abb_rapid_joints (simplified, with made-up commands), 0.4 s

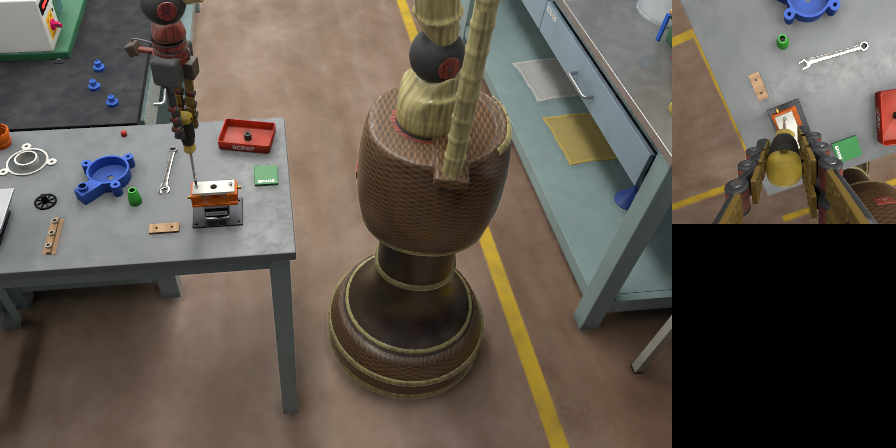R joints -28 8 27 80 0 63 -146, 560 282 1126, 3 1 -100, -11 -99 -1, 31. Torso joints 236. Base. Camera 140 1290 1974, 6 -67 -74, -99 -11 2
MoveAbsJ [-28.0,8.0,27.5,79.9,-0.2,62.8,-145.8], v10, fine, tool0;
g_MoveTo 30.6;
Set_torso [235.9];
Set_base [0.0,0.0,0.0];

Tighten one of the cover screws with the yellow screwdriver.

MoveAbsJ [-28.0,8.3,28.0,80.2,-0.5,61.7,-136.1], v20, fine, tool0;
g_MoveTo 0.0;
Set_base [0.0,0.1,0.0];
